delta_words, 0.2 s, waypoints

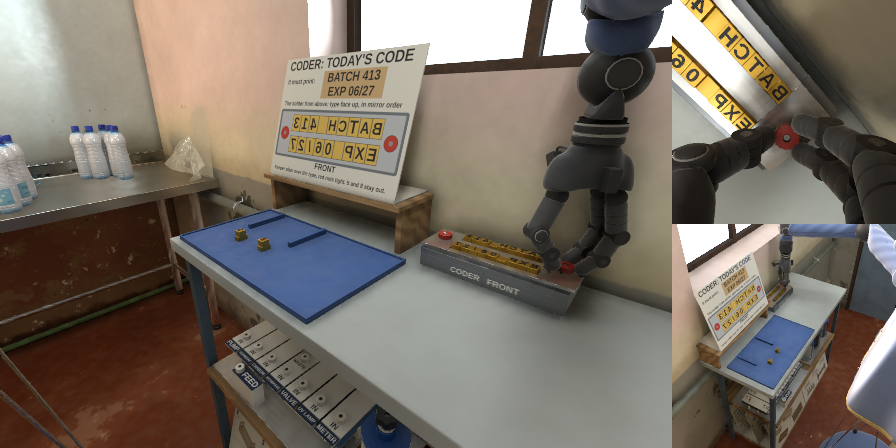R 355 248 469, 1 100 1, 100 -1 -1, 14, tips 0 -19 177, 15 16 177, -15 18 178. Base. Camera 320, -1 36 93, 100 2 0

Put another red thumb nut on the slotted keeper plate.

R right 1 down 2 near 2 cw 1 open 4t500498500i500501500m500501500 B500500500
